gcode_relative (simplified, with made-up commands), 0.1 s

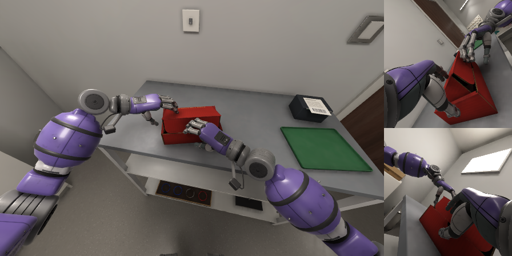R 458 -2 80, 50 59 -63, 34 54 77, 50, tips 15 14 124, 21 79 126, 3 79 126, -13 79 122. L 546 103 99, 31 -39 -87, -27 84 -47, 82, tips 15 2 125, 21 -95 125, 4 -95 125, -12 -96 122. Base. Head 0 48. Camera 179 0 442, 67 0 -74, 0 -100 0

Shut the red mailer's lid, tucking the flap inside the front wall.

T1 G91 G1 X-0.5 Y-0.5 Z0.2 A0.0 B0.0 C0.0 S49.8
T2 G91 G1 X0.0 Y0.0 Z0.0 A0.0 B0.0 C0.0 S81.3
